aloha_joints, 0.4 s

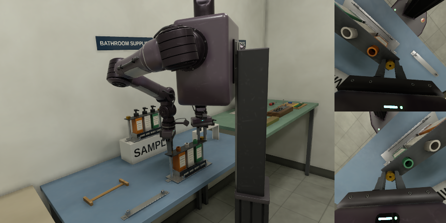R joints 72 104 -126 130 -42 -27 160, 176 -369 154, 0 1 -100, 85 53 0, 24. L joints 80 -19 -118 84 -65 -7 -154, 277 -142 154, 0 0 -100, -21 98 0, 24. Torso joints 920. Base. Camera -142 786 589, 40 -89 -22, -91 -40 -7
[1.393, -0.339, -2.061, 1.462, -1.126, -0.123, -2.689, 0.22, 1.257, 1.818, -2.193, 2.274, -0.738, -0.468, 2.793, 0.22, 0.920, 0.000, 0.000, 0.000]

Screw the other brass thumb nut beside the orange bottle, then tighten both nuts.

[1.391, -0.340, -2.062, 1.454, -1.127, -0.117, -2.693, 0.33, 1.258, 1.813, -2.193, 2.270, -0.739, -0.465, 2.800, 0.33, 0.920, 0.000, 0.000, 0.000]
